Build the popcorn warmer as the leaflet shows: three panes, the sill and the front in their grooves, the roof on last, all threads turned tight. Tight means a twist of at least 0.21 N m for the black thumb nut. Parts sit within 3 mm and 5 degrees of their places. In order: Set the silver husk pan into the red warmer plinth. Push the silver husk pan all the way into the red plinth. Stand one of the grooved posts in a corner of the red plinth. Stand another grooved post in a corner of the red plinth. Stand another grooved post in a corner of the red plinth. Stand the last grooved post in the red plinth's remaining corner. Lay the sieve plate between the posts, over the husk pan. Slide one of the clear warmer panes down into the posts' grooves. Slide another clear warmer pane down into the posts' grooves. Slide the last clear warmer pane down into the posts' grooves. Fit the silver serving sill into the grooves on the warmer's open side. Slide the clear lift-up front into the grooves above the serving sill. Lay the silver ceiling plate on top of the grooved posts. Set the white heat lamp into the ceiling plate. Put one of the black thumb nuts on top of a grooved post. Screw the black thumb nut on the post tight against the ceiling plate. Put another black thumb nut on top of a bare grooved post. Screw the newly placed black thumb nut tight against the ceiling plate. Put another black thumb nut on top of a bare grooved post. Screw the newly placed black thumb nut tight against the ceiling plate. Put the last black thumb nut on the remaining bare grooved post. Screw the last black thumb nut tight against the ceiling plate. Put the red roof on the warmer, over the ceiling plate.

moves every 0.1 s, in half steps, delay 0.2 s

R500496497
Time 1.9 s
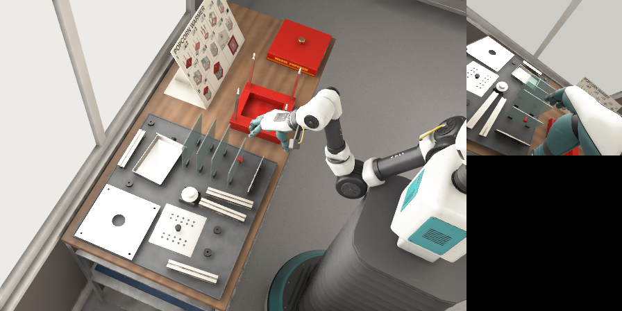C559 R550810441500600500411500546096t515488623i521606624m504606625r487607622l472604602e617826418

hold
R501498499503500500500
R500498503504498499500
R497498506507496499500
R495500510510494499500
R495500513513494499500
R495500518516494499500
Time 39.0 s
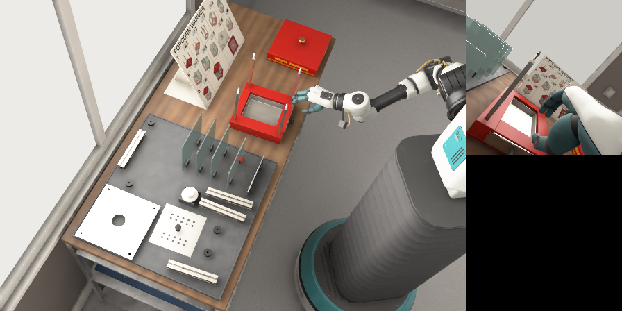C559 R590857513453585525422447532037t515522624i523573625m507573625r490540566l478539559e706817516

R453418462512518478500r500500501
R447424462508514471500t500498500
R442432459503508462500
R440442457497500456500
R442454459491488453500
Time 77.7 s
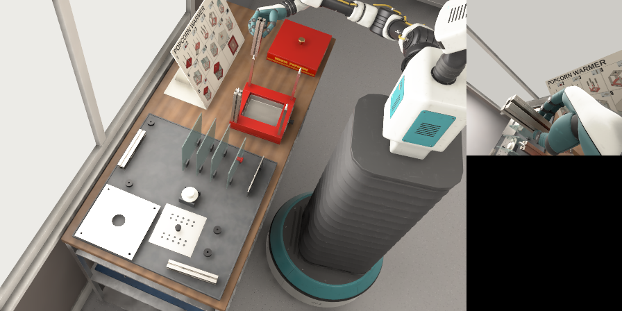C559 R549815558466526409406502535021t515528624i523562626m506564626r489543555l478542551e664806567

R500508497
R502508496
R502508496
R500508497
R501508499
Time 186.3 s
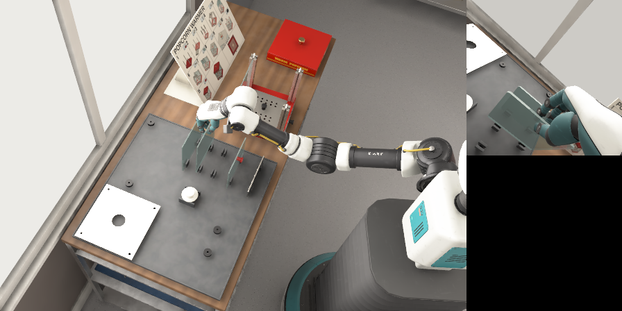C559 R504845473499600501405499530000t519539624i527553625m503552624r488550622l472551610e597827439

R503496497
hold
R503496497
Ri492484491r501493496
hold
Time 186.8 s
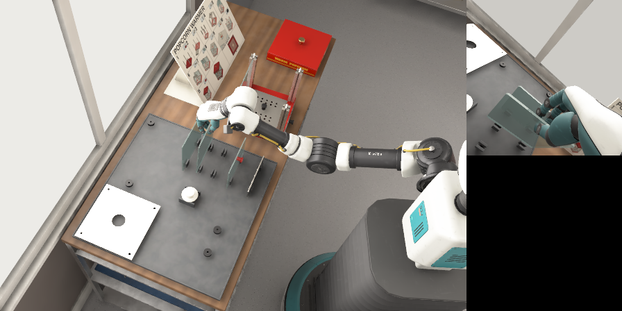C559 R504845473499600501405499530000t518538624i528552625m503552624r488550622l472551610e597827439

R503492497
R503482497t500530485i500482492r500497498
R504464499500502500500
R511440506501506499500
R521418516503512497500
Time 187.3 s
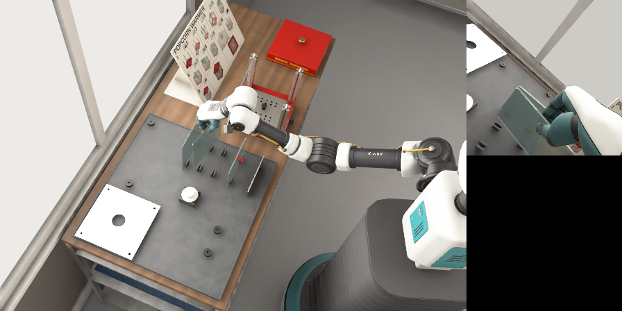C559 R504843473499600501405499530000t515541623i516555625m503551624r488546620l472551610e596826439

R533400529506520497500
R543392539506526497500t500528486i503480491m501494497r500499500
R550390547507532496500
R554392551509536495500
R556400554509538495500t498529485r502494497
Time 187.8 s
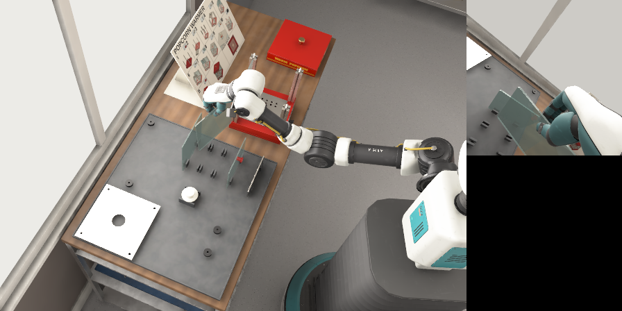C559 R512821481501600504411499545000t516541624i522555626m503552624r487548621l472551610e593816442

R559406557509542495500
R563412561509544497500
R569418564511548500500
R572430567513550499500
R572444567514550500500
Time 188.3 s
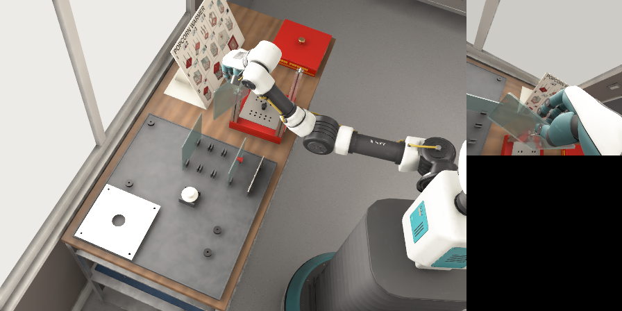C559 R527797497507599510434497575000t516539624i526552625m504552624r488550622l472551610e591802446

R570460569513552502500
R570474569513552505500
R570488569515552505500
R572502567517552506500
R570518566515550508500i493482491m501494497
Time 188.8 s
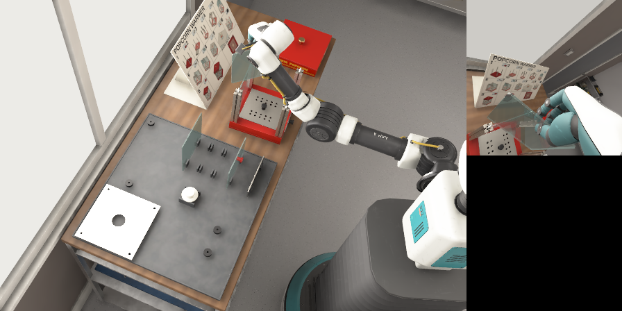C559 R545786516511598517475486596000t516539624i526552625m504552624r488550622l472551610e594798453

R567528563515550508500
R561536558514544506500
R550536547513536505500
R537532531510526505500i497482491
R522524515506516503500
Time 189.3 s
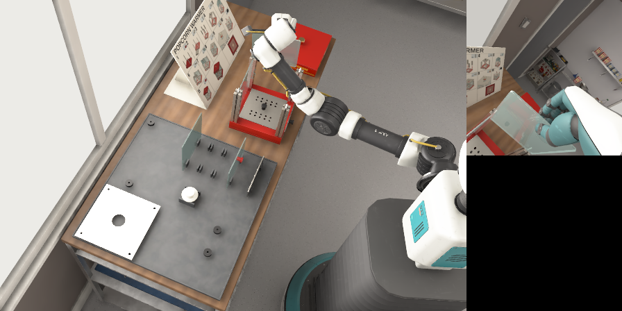C559 R562794533514596524518474595000t516540624i522554625m504552624r488549621l472551610e601806463

R511516506503508500500
R504508499
hold
hold
hold
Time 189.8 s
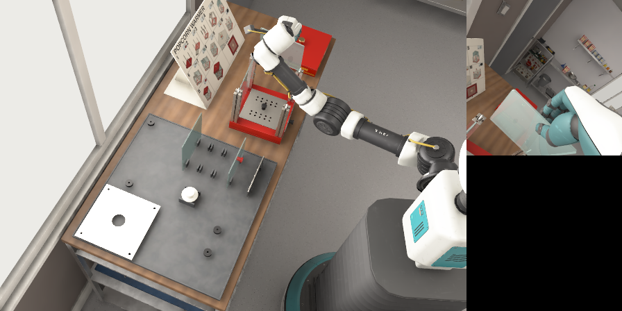C559 R566800537515595526529470591000t516540624i522554625m504552624r488549621l472551610e603810464

R503498497503496500500
R500500497506490500500
R500504497509486497500
R500506497509482497500
R500510497509484497500
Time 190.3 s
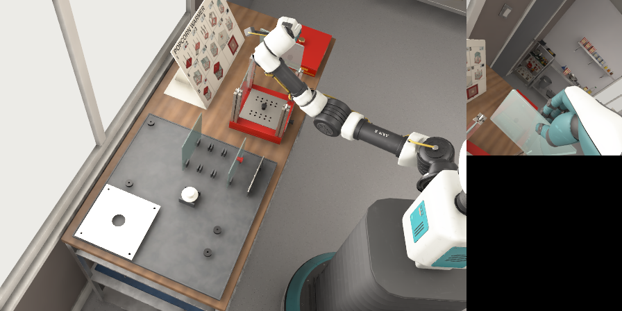C559 R566800537514595529524468592000t516540624i522554625m504552624r488549621l472551610e605813465

R500514497507488499500
R500516497
R500512497
R502504496
Rt497529485r500496498
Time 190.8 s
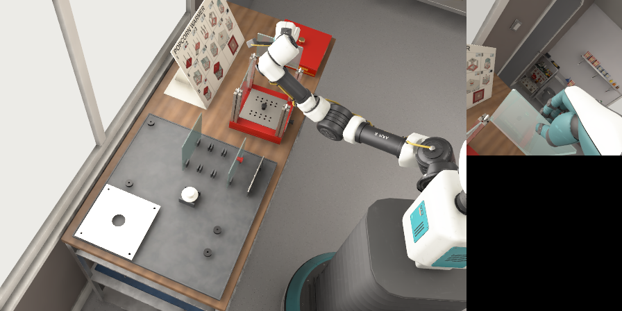C559 R565805537512593536514463592000t516540624i522554625m504552624r488549621l472551610e609820466

R503496497
hold
Rr501495497
hold
hold
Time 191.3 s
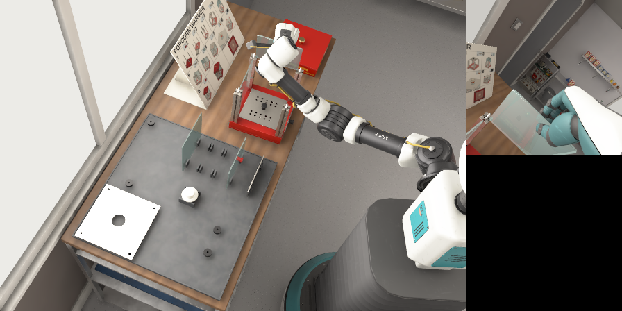C559 R565805537512593536514463592000t515540624i521554625m504552624r487549621l472551610e609820466

hold
hold
R504494499
hold
R503498497
R503502497
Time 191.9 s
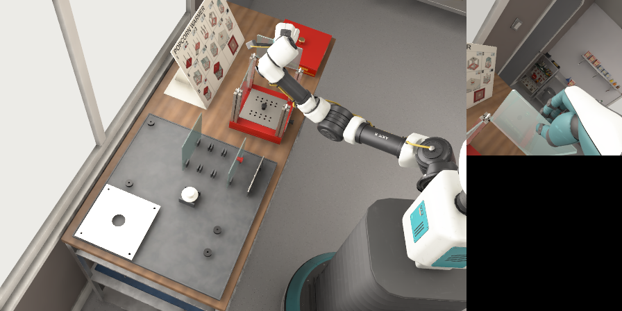C559 R565805537512593536514463592000t515540624i521554625m504552624r487549621l472551610e609820466

R503502497
R503500497
R502498493
R500498492
R500496492
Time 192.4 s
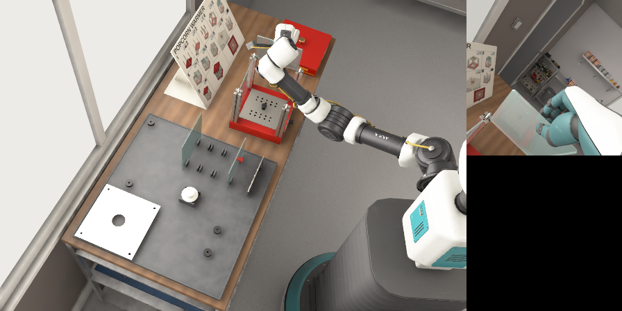C559 R565807537513593536514463592000t515540624i521554625m504552624r487549621l472551610e610821466

R502496493
R504494502494500503500
R510494513487500504500
R515490527480500508500
R519492537476500509500
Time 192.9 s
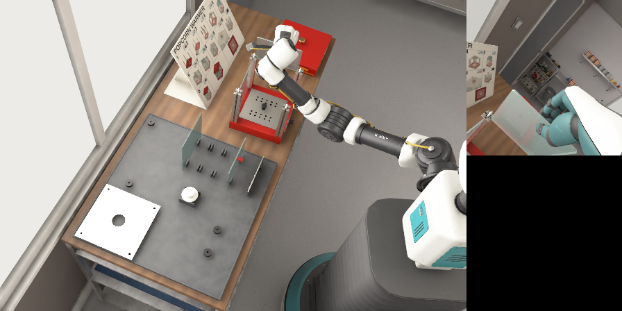C559 R565807537512594533515466593000t515540624i521554625m504552624r487549621l472551610e609820467

R521494546470500512500
R521498546470500512500
R515496530480500508500
hold
hold
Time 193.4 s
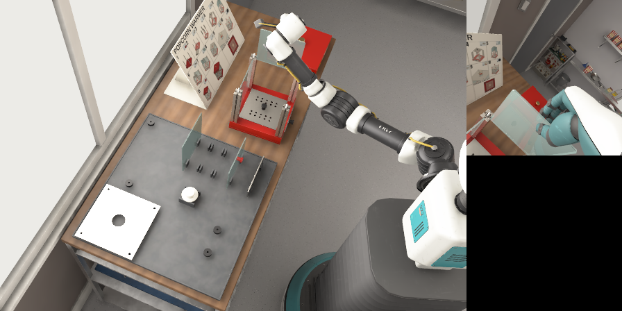C559 R569807547503600509517490598000t515540624i521554625m504552624r487549621l472551610e611808474

Ri498480491r501496498
hold
R503500497
R504504499
R503516497
